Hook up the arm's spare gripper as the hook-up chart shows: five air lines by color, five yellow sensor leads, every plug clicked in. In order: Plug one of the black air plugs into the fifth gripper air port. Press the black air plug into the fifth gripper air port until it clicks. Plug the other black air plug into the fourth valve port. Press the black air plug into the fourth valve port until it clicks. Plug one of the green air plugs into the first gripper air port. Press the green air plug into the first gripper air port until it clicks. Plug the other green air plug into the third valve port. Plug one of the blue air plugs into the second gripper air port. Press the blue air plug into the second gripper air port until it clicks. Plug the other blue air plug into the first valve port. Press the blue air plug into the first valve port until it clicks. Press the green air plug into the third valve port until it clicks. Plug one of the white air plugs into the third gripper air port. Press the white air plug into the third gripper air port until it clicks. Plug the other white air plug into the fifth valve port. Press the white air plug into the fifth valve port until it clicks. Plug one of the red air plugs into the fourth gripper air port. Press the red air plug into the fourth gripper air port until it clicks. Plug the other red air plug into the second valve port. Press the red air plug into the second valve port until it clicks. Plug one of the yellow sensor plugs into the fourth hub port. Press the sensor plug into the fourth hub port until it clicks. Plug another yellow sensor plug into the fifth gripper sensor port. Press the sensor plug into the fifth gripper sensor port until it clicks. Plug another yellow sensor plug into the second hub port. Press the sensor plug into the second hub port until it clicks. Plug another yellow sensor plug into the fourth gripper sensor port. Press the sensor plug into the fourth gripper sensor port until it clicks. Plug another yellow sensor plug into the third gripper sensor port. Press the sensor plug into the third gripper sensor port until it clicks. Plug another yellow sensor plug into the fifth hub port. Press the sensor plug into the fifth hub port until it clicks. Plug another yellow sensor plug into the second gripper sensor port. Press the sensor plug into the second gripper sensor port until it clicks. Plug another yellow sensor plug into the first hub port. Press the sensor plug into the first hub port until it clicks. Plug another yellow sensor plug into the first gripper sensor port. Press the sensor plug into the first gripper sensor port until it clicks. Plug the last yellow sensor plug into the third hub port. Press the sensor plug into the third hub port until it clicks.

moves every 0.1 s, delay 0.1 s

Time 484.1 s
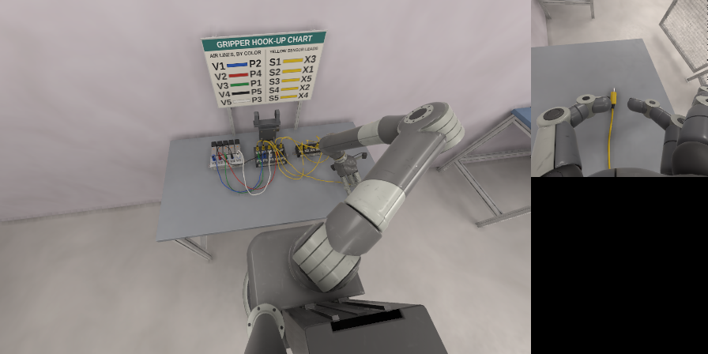C559 R618712374565572477482485403024t500475658i530625657m500523660r470624657e599583334

R502506499501500500500
hold
R500499500500500500500
hold
R500500500
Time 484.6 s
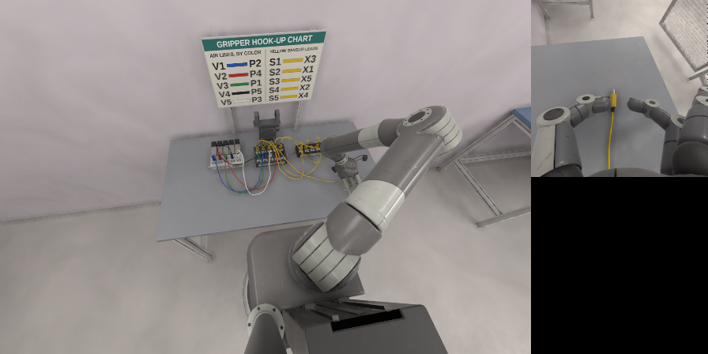C559 R619714373565572477482486403024t500475658i530625657m500523660r470624657e600586335

R500503501
R500507501
R500511501
R500514502500499500500
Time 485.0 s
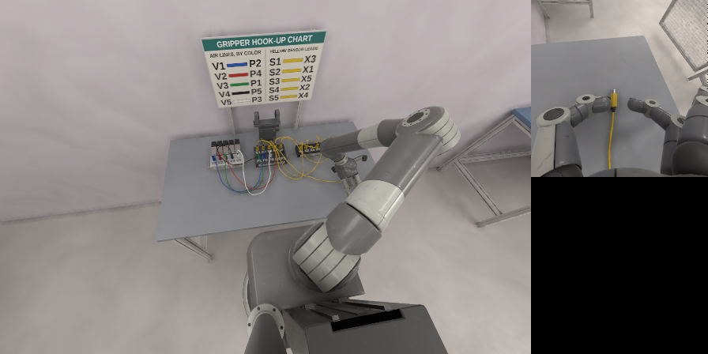C559 R619715374565572477481486403024t500475658i530625657m500523660r470624657e600587335

R500515501
R500515501e503514502
R501512501
R500510500
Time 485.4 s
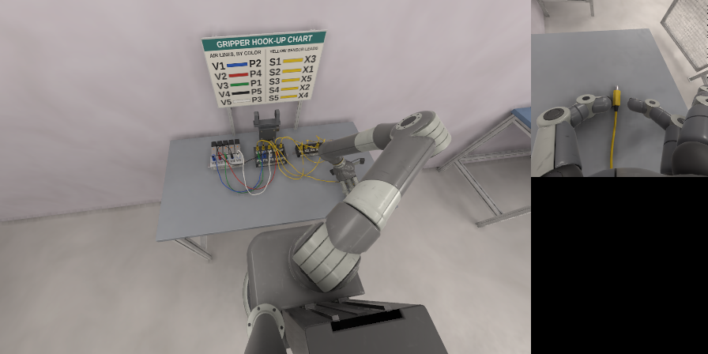C559 R619722374565572477482485403024t500475658i530625657m500523660r470624657e600593337

R499506500
R499503500
hold
hold
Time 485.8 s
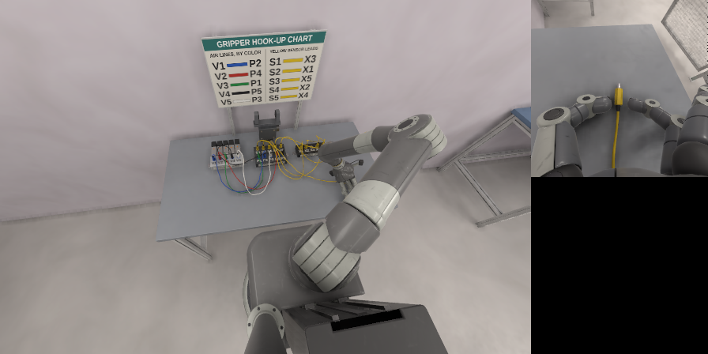C559 R619724375566572478482486403024t500475657i530625657m500523660r470624657e600595338

Rt500503501m500495500
hold
Rt500503501m500495500
R500502499t500503500m500495499
Rt500503500m500495500
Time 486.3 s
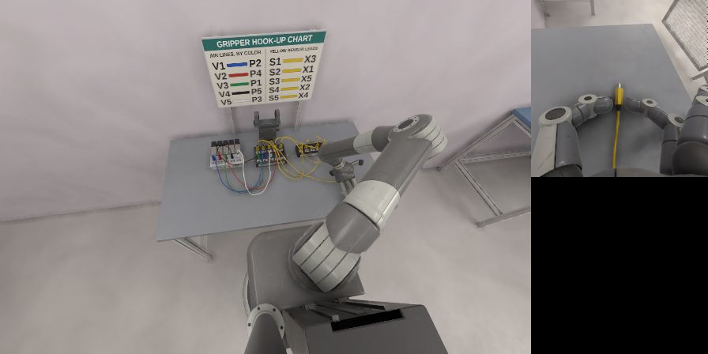C559 R619724375565572478482486403017t500478658i530625657m500518660r470624657e600595338

Rt500503500m500495500
Rt500503500m500495500
Rt500504501m500495500
Rm500498500
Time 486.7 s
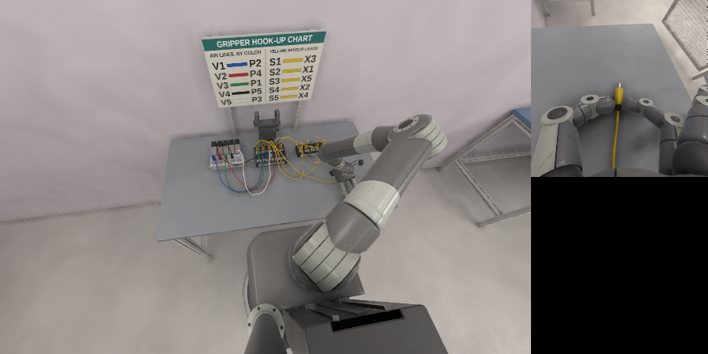C559 R619725375565572478482486403008t500481657i530625657m500513660r470624657e600595338

R500501499500500500500t500501499m500495497
Ri500498502r500497503
Rt500503498i500497503m500493496r500495504
Ri500496503m500493497r500495505
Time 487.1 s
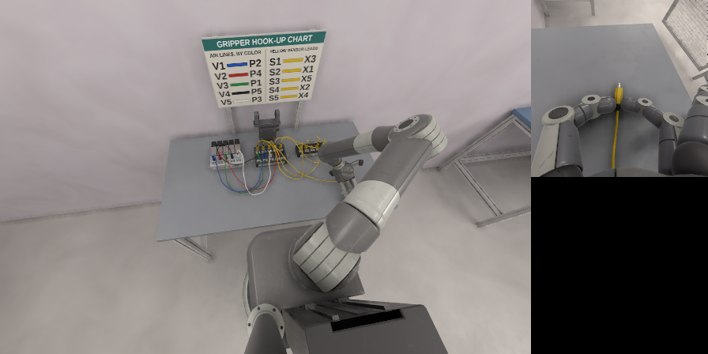C559 R619725375565572478482486403006t500482657i530625657m500512660r470624657e600595338

Rt500504499i500496503m500492497
R500500499t500505498i500497502m500492496r500495504
R500498500i500494504m500491495r500497503
R499492501500500501500
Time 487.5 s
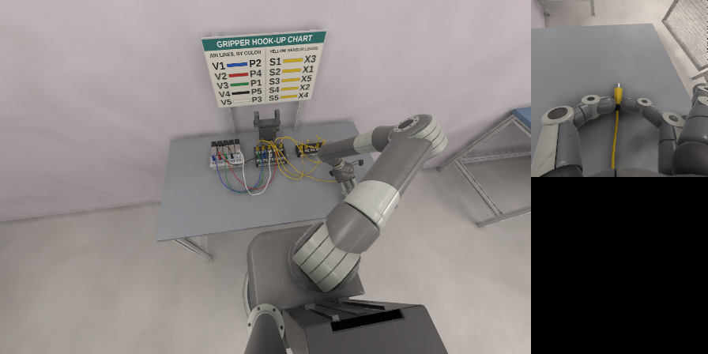C559 R619725374565572478482486403006t500482658i530619661m500511661r470620661e600595338

R498486502501500502500t500506497i500495504m500490494r500497502
R497479504501500504500t500507497i500496503m500489494e505483489
R494473507501500508500i500494504m500488493r500496503e508479483
R492469512503501512500t500508496i500492505m500487493r500492505e510475478
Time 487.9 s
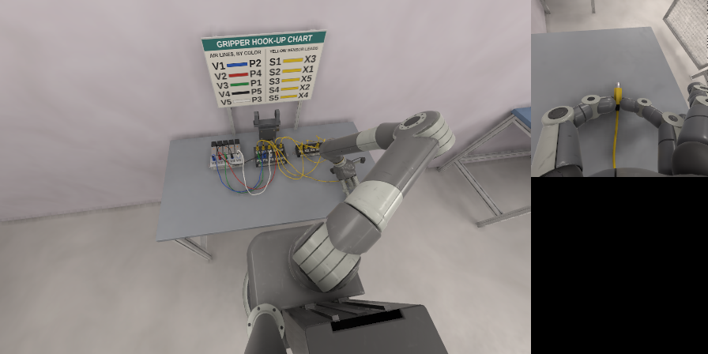C559 R618719375563575479483486402005t500482658i530614665m500511660r470615665e601590335

R488466515504502515500t500509495i500492505r500492505e511476475
R486465518504502517500i500494504m500486492e512480474
R485468520504502518500t500510495r500494503e512487476
R484474522504502518500m500484491r500496502e512495480
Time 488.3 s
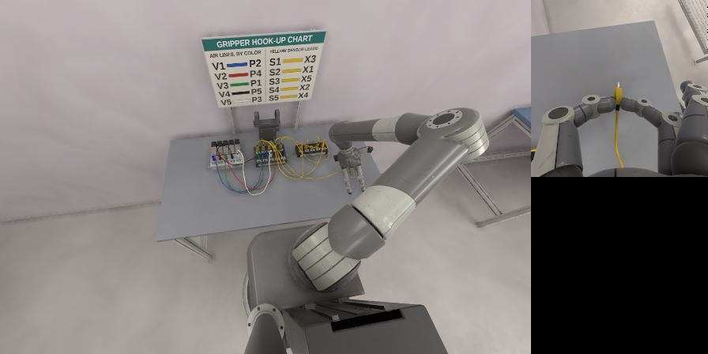C559 R613704382545587482484488402005t500482658i530605671m500511661r470608669e606579324

R483481523504501519500t500510494i500501500m500484490r500498501
R481488525504501519500t500511493i500501499m500483489
R480493526504502519500m500482489
R479497528504502519500t500512493m500482488e510522499
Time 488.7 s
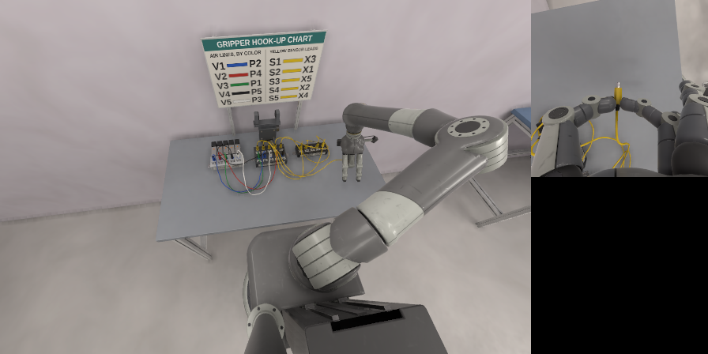C559 R604696392519597487485489402005t500482658i530605671m500511661r470605671e611579318

R479498528505502518500e510526501
R479499527505502518500t500513492i500499501m500480487r500499501e509528502
R478499527505502518500e507529504
R478499527505501518500i500498501m500479486r500498501
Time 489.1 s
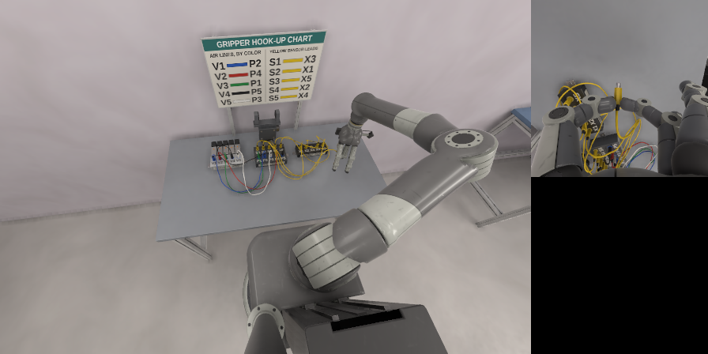C559 R594694405491599492485491402005t500482658i530605671m500511661r470605671e614590319

R478499527505501519500
R478499527505502519500t500514491i500498501m500478485r500497501e503538507
R479499527505502518500e502546507
R478500527505502518500t500515490i500497502m500476484r500498502
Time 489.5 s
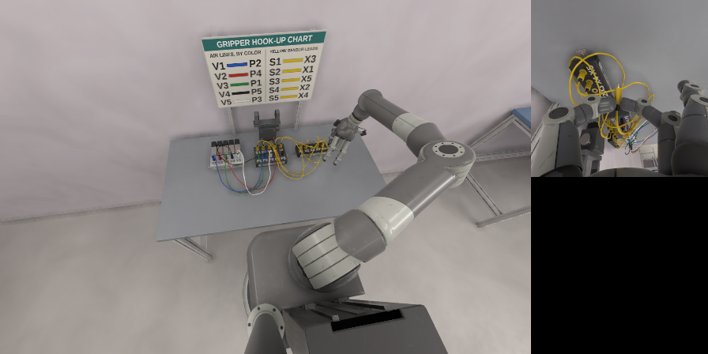C559 R583693417464593499485493401005t500482658i530603672m500511661r470602672e615604322

R478500527505502518500
R479502526504502517500t500516490i500497502m500475483r500497502e489556510
R483507522504501516500e486560509
R488515516504502514500t500517489i500497501m500474482e486548508
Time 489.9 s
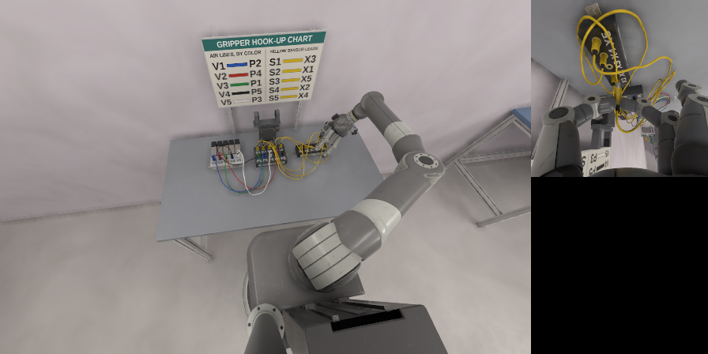C559 R573692429440580506484495401005t500482658i530600674m500511661r470601674e612624327

R491520511503502512500t500518488m500474481r500498501e486537505
R495524506503501509500e486534503
R498525502502501506500t500515490i500497501m500477484r500496502e489527501
R500521500501501504500t500516491m500476484e492519500
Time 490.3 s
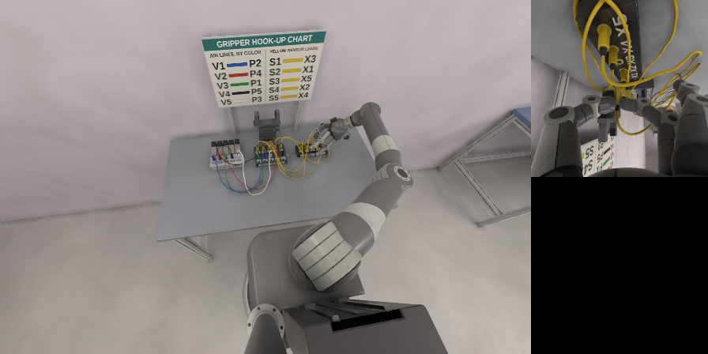C559 R569701435426567510484497401005t500483659i530597675m500511661r470597675e605642331

R500514499501501503500t500514492i500497501m500478486e496511499
R500508499t500516491i500499501m500476484e498506500
Rt500518489m500473481
R500501500500500500500t500519488m500471479
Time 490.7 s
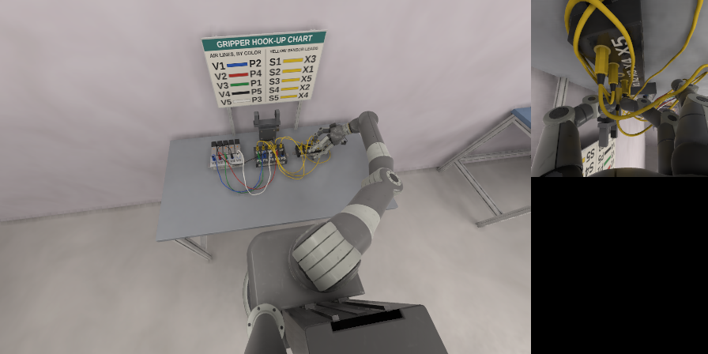C559 R569707435423563511483497402005t500483659i530594676m500511661r470595677e602648331

hold
Rt500519487
Rt500517490i500498500m500475483r500498500
Rt500513492i500495502m500480487r500496501
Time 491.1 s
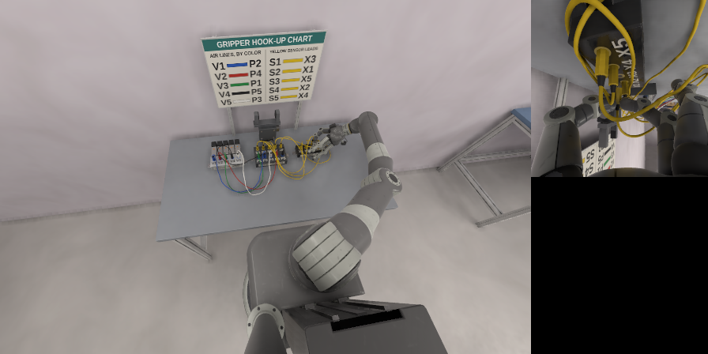C559 R569708435423563511483497402004t500483659i530594677m500511662r470594677e602648331

Rt500511494i500497501m500484490
Ri500500501r500499500e503493501
Ri500502499r500502499
Ri500502499m500482489e503492501
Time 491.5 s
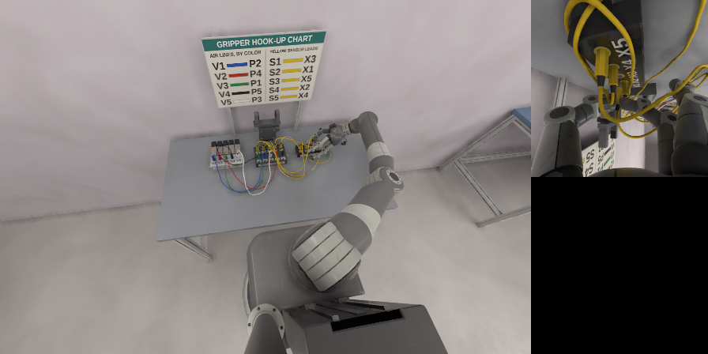C559 R568708435423563511483497401004t500483659i530591678m500511662r470591678e603647331

R501501499500500501500i500502499m500484490r500503499
R502502499501500502500
R501504498502500504500
R502506497503500505500t500512493m500482489
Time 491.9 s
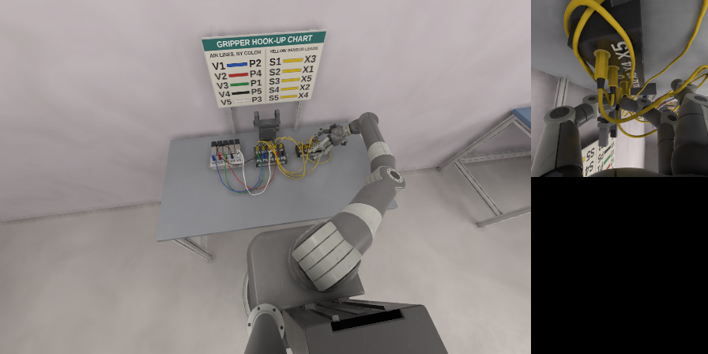C559 R569708434422561512483498401004t500483659i530594677m500511662r470594676e603645331

R502507497503500504500t500513492m500480487
R501507499t500515491m500477485e499502500
R500507500t500517489m500475482e499499502
R500507500t500518488m500473480e498501502
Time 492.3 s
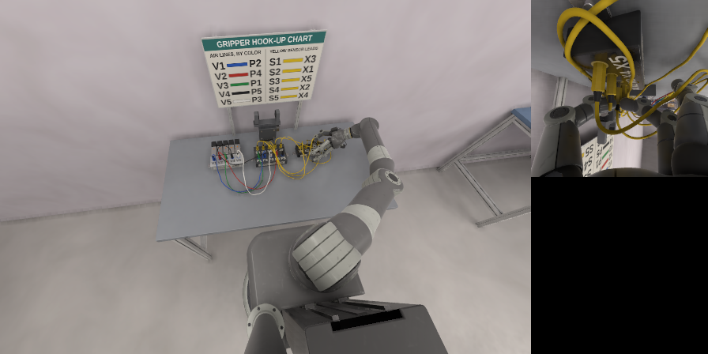C559 R569711434419557514483500401004t500483660i530594677m500510662r470594676e603648331

R501506500t500520487m500470478e497502501
R500506500
hold
hold
